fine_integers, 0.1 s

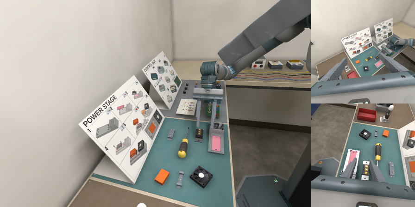R 499 -76 82, 19 56 -80, 95 -32 0, 50. L 533 228 503, 43 -61 -67, -74 -66 11, 128. Camera 679 486 556, 5 -86 -51, -99 1 -10
49948,-7551,8185,-21769,-15627,-7201,4983,53290,22797,50259,23345,-9837,9659,12800

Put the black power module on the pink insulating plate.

51619,-9634,6880,-21785,-15661,-7148,4983,53264,22772,50272,23346,-9848,9671,12800
